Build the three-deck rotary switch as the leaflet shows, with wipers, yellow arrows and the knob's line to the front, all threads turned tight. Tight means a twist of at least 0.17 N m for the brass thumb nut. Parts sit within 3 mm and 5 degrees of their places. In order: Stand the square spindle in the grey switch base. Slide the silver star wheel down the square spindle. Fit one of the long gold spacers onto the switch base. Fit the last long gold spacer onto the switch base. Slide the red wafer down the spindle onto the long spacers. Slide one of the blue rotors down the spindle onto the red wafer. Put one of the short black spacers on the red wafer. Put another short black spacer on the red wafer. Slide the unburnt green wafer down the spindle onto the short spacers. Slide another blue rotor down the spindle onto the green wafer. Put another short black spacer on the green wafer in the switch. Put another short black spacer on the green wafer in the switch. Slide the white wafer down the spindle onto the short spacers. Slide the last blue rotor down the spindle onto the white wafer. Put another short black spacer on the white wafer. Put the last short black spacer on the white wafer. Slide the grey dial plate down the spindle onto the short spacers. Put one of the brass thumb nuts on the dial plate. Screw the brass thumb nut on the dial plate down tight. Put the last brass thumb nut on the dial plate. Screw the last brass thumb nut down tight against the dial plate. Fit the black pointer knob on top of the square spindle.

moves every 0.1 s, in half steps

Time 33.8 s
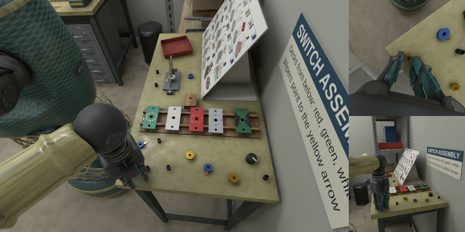C553 R465626294500600499583501556026e377558214

hold
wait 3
R500498500500500500497
hold
R500500502
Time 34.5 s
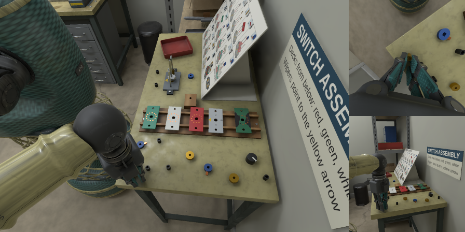C553 R464626294500600499583501556010e377559214

hold
R500496502
R500476500e500506500
R500454504e504512500
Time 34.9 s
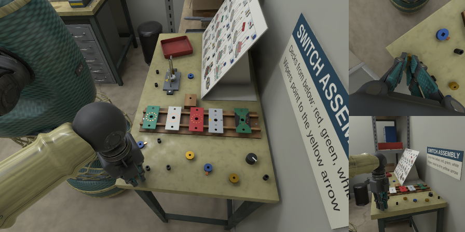C553 R465624294500600499583501556010e377559214

R507436523e523486506
R513426547e542442517
R522438572e562408531
R526458590500502500500
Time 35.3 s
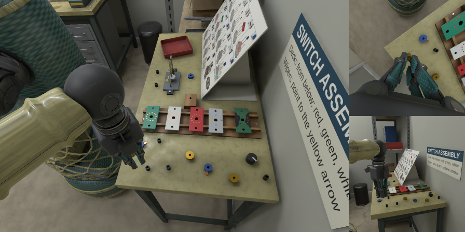C553 R467610304500600499583501556010e385548217

R529470597
R529476597
R529478597e582416565
R531478599502502500500e580426568
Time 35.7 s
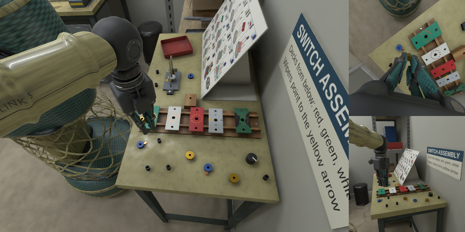C553 R473604322500600498583501555010e403526231

R531480599e578432572
R529478599502502500500e575438576
R529478599e571444579
R529478597e567452579
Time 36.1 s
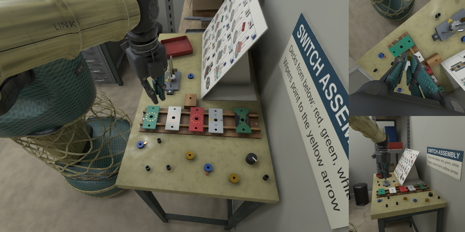C553 R480599346499600498584501554010e420511248

R531478599e565456581
R531480597502502500500e554448591
R531490597e551452595
R526502592e552470585
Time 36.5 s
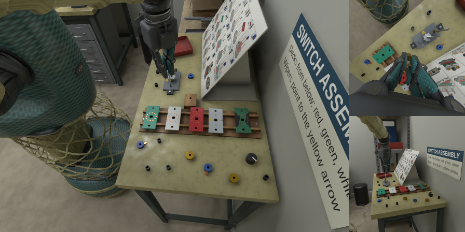C553 R487595368499600498585502553010e434500268

R519520560e542492556
R511532525e529504525
R505524506e513506507
Re502502500
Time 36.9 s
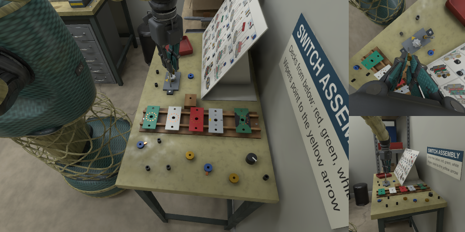C553 R489600376499600499585501553010e440499277

hold
hold
R498504500
R498508500
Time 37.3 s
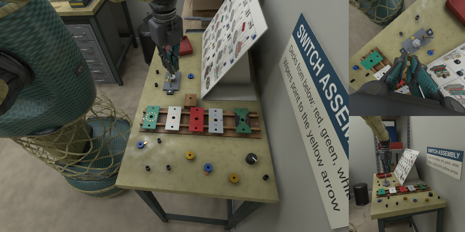C553 R489600376500600499585501553010e440499276

R500510500
R500510500
R498510502
R498510502
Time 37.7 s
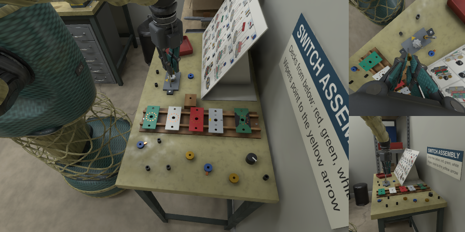C553 R489603376500600499585501553010e441500277

R500506500
hold
R500500500
hold
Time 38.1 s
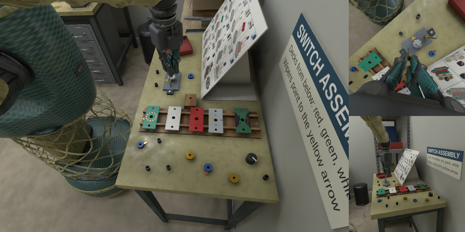C553 R489604376500600499585501553010e441500277

R500504502
R500518500e510508501
R500534500e516514502
R500548500e521516506
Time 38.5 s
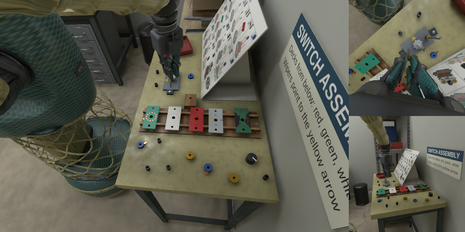C553 R489609376500600499585501553010e443501277

R500554500e523516510
R500556502e525516511
R500554500e523518510
R500542500e519514508
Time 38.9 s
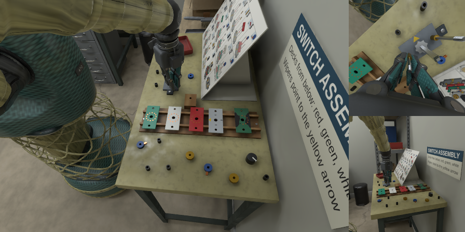C553 R489620376500600499585501553010e449505280

R500528500500500500507e513510507
R498514502e506504503
Re502502502
hold
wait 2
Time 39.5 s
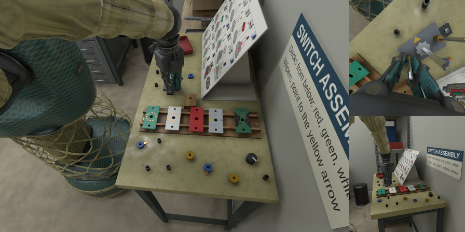C553 R489624376500600499585501553018e451506281

R500476500
R500448500e477484488
R500420500e466478484
R502406498500498500530e460474482
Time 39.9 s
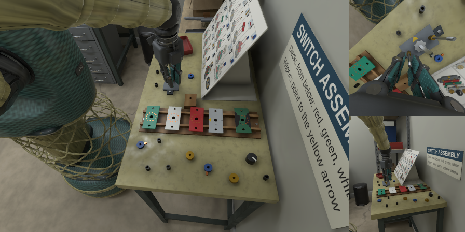C553 R489614376500600499585501553018e446503278

R505408489500482500500e463486472
R510428479500460500500e476508462
R520464464500440500500e491532453
R527496453498426500500e504550447
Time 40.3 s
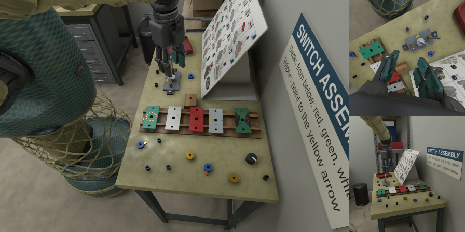C553 R492598372500600499567500574048e440504270

R527514453498420500500e509558451
R523518457500418500500e507556455
R520518460500420500500e504552459
R520518462500420500500e504548463
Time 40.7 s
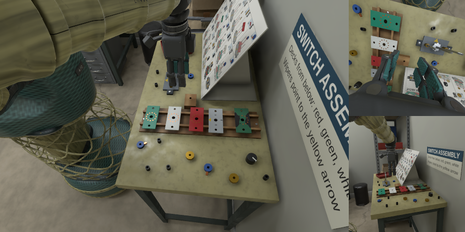C553 R496601363500600499519501598048e441516260

R520518462498418500500e502546468
R520516464498418500500e501544470
R518516464500420500500e499544470
R520518462500420500500e497542470
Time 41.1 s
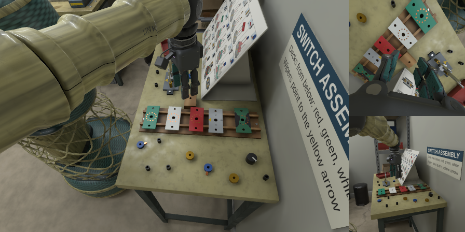C553 R501605353500600499452501588048e441527252

R520520460500418500500e497542472
R522522461500418500500e495540472
R522526459500420500500e495540474
R521532457500424500500e493540477
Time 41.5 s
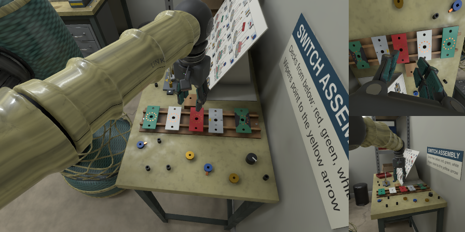C553 R505610346500600499413500550048e440536246

R517534468500440500500e496534482
R510534481500458498500e501526490
R505522493500478498500e504516496
R500510500
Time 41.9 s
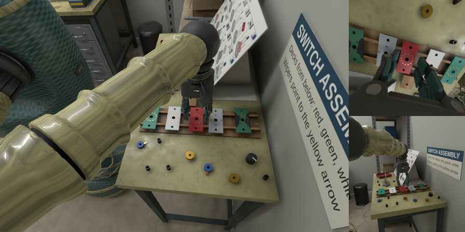C553 R509617339500600499401500511048e440542243

hold
hold
R500498500
hold
R500502500
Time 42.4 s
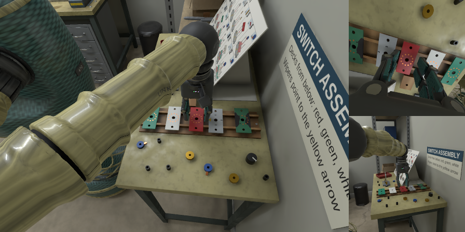C553 R509617339500600499401500510048e440542243

R500510502
R500518502
R500522502
R498522502
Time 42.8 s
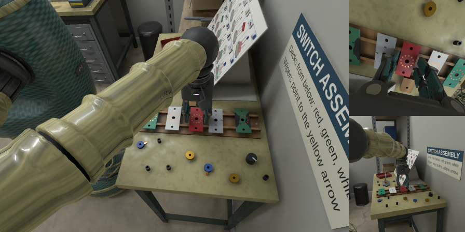C553 R509621339500600499401500511048e441543243

R498516500
R500510500
hold
hold
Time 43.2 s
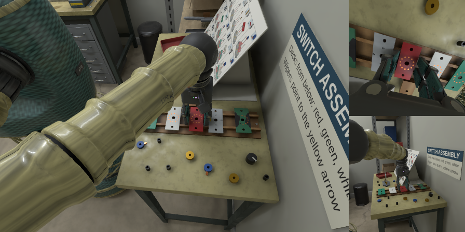C553 R509623339500600499401500511048e441544243

R500500502500500500490
hold
hold
hold
hold
R500502500500500500493
R500502500500500500504
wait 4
